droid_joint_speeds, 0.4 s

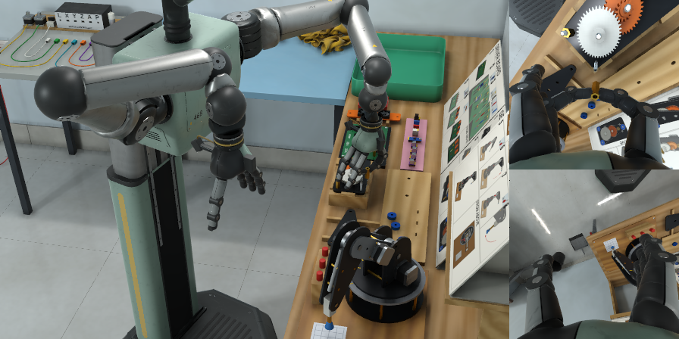R joints 158 51 -131 125 -83 40 61, 399 -295 396, 1 0 -100, 0 100 0, 126, tips 0 -75 145, 23 74 147, 0 74 147, -23 74 147. L joints 93 64 -105 119 -75 -3 28, 430 306 111, 0 -5 -100, 44 90 -5, 6, tips 0 14 128, 23 -78 145, 0 -9 130, -23 -84 143. Torso joints 740. Camera 1134 -1301 1353, -46 68 -57, 84 54 -4

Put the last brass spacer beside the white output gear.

[0.00, 0.00, 0.00, 0.00, 0.00, 0.00, 0.00, 0.00, 0.000, 0.000, 0.000, 0.000, 0.000, 0.000, 0.000, 0.000, 0.000, 0.000, 0.000, 0.000, -0.03, 0.11, 0.00, 0.12, 0.01, -0.05, 0.06, 1.00, 0.000, 0.000, 0.000, 0.000, 0.000, 0.000, 0.000, 0.000, 0.000, 0.000, 0.000, 0.000, 0.000]
